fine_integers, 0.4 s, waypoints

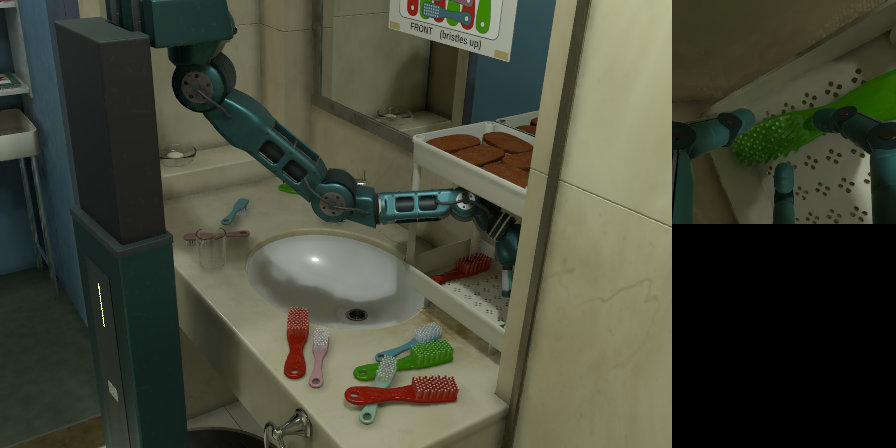R 522 -520 102, 17 -43 -89, -38 80 -46, 57, tips 0 -37 152, 31 18 152, -32 19 152. Base. Camera -583 -1216 855, 57 70 -43, 78 -63 3
52236,-52008,10171,-6432,29063,-7246,5689,0,-3659,15218,3136,1811,15215,-3241,1871,15226,0,0,0

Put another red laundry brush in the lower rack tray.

52168,-52033,10341,-6426,29012,-7380,5703,0,-3694,15222,3137,1786,15205,-3256,1822,15232,15,0,0
